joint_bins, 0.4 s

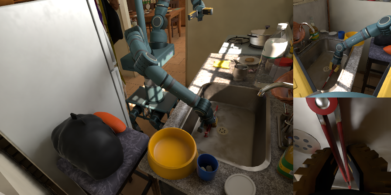R joints 51 78 38 67 134 -40 78, 616 -354 722, 19 38 -91, -98 0 -21, 11. L joints 7 7 1 140 89 63 21, 415 55 1209, 32 -94 -8, -94 -31 -14, 87. Torso joints 152. Camera 705 -1010 1405, -49 64 -59, 85 51 -15

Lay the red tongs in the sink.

128 128 128 128 128 128 128 143 128 128 128 128 128 128 128 255 128
